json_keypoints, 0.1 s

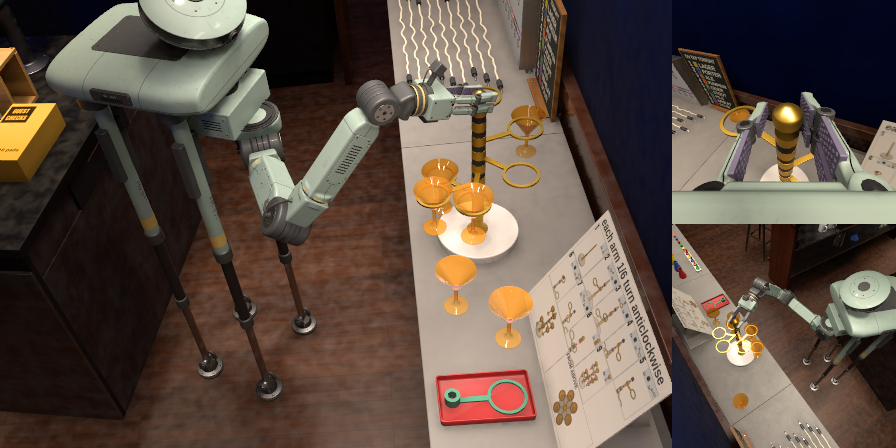R 813 -3 1276, 67 68 -30, 71 -70 0, 41. Base. Camera 1136 -1261 2209, -36 62 -70, 91 39 -12
{"arm": {"points": [732.5, -84.2, 1312.5, 791.1, 18.5, 1275.9, 834.3, -24.1, 1275.9]}, "base": [0.0, 0.0, 0.000]}

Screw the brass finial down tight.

{"arm": {"points": [721.6, -92.0, 1313.6, 780.2, 10.6, 1276.9, 823.0, -31.4, 1276.9]}, "base": [-0.2, 0.1, 0.000]}
